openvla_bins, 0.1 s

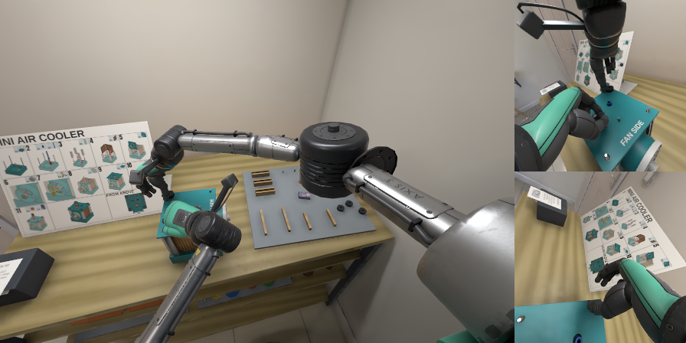R -290 65 590, -1 75 66, -94 -23 25, 38, tips 18 18 125, 24 70 125, 6 71 125, -10 40 66, -21 39 60. L -182 118 547, -11 30 95, 94 33 0, 0, tips 22 -44 120, 17 -53 122, 7 -45 63, -11 -43 56, -22 -42 51. Base. Head -14 41. Camera 616, 0 -74 -67

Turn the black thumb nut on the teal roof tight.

130 123 133 128 128 128 77 128 129 128 128 128 128 128 128 128 128 128 128 128 128 128 128 128 128 128 128 128 1 128 130 128 128 126 128 128 128 129 128 128 128 128 128 128 128 128 128 128 128
